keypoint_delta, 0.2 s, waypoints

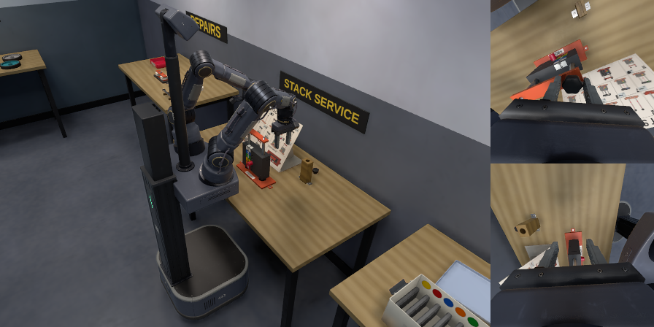R 175 857 1364, -1 100 1, -83 0 -55, 54. L 18 882 1601, 0 100 0, -7 0 100, 43. Base. Camera 1897, 0 58 81, 100 0 0

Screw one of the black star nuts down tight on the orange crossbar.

R500500500500500500500500500 L500500500501500484499500515
